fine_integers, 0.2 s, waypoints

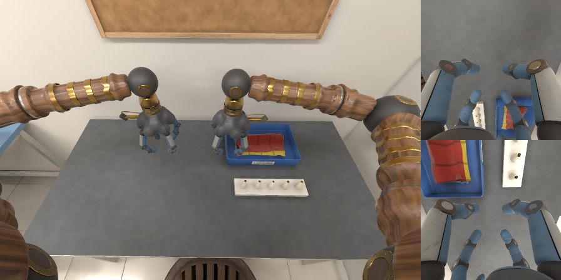R 551 -70 1048, 0 0 -100, -69 73 -1, 70, tips 0 -45 179, 45 0 179, 0 45 179, -45 0 179. L 556 191 1048, 0 0 -100, 73 69 0, 70, tips 0 45 179, 45 0 179, 0 -45 179, -44 0 179. Base. Head 0 52. Camera 113 2 1640, 61 0 -79, 0 -100 0
55081,-7048,104799,-11638,29164,-77,6993,0,-4467,17894,4489,17,17897,15,4486,17885,-4487,16,17876,55645,19128,104835,12408,28844,-44,7014,0,4490,17879,4467,7,17879,18,-4484,17876,-4444,4,17853,0,0,0,21,9085

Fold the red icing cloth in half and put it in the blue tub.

54589,-5181,104834,-11644,29143,7,7029,0,-4477,17893,4501,17,17891,15,4522,17882,-4526,16,17875,55251,20791,104904,12425,28887,12,7035,0,4501,17877,4455,7,17875,17,-4495,17870,-4456,13,17848,-8,9,0,26,9085
